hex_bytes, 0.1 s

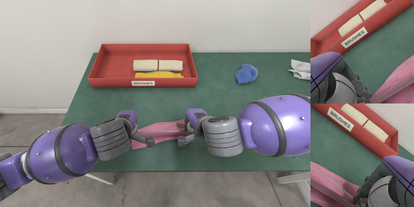R 124 467 219, 0 100 0, -3 0 100, 0, tips 14 44 124, 22 50 125, 6 53 126, -13 47 122. L -80 467 213, 0 100 0, 3 0 -100, 0, tips 14 -40 124, 22 -49 125, 5 -51 124, -13 -47 122. Base. Head 0 54. Camera 549, 0 81 59, 100 0 0

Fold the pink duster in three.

8037988157FD80181EFFF80080080080080080080080080080080080080484E813800800800FFF800800800800800800800800800800800800800800800800800
